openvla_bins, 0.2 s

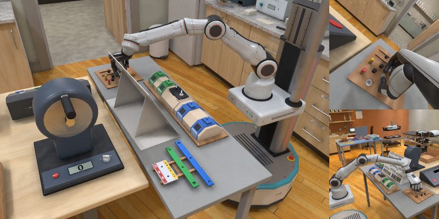R -262 -183 1632, -2 82 58, -56 -49 67, 6, tips 24 47 154, 25 87 157, 9 61 105, -14 57 94, -31 56 85. Base. Camera 825, 2 -81 -59

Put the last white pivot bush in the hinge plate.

128 131 130 128 128 128 12 128 128 128 128 128 128 128 128 128 128 128 128 128 128 128 128 128 128
